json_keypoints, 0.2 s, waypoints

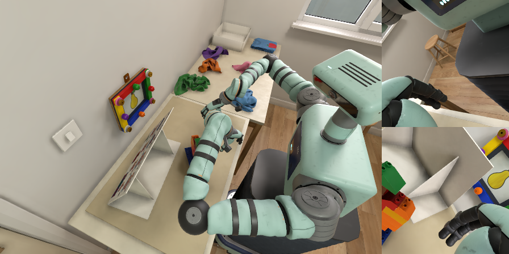R 461 -142 200, 0 0 -100, 91 42 0, 42, tips 13 12 104, 18 66 105, 3 66 105. L 325 9 237, 0 0 -100, 62 79 0, 79, tips 12 6 104, 18 -85 105, 4 -85 105. Base. Camera 342 498 868, 21 -61 -76, -92 -39 6
{"right": {"points": [460.7, -141.4, 320.1, 432.9, -154.6, 200.1, 488.7, -128.5, 200.1], "thumb": [12.8, 11.9, 104.1], "index": [17.9, 65.7, 104.7], "middle": [3.5, 66.4, 104.8]}, "left": {"points": [324.6, 8.8, 356.8, 355.1, 48.0, 237.0, 294.3, -29.7, 236.6], "thumb": [12.4, 6.4, 104.2], "index": [18.0, -85.0, 105.4], "middle": [3.6, -84.7, 105.0]}, "base": [0.0, 0.0, 0.000]}

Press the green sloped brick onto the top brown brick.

{"done": true}
